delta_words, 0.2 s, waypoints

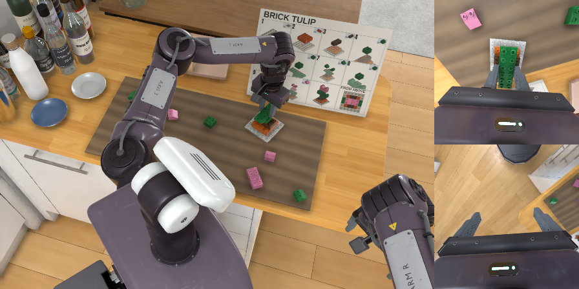R 323 853 287, 0 100 0, -56 0 83, 110. L 162 1072 818, 0 100 0, -76 0 65, 31. Base. Camera 1176, 0 84 54, 100 0 0

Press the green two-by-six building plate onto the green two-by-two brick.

R right 0 tipaway 0 L down 8 close 11 B500500500
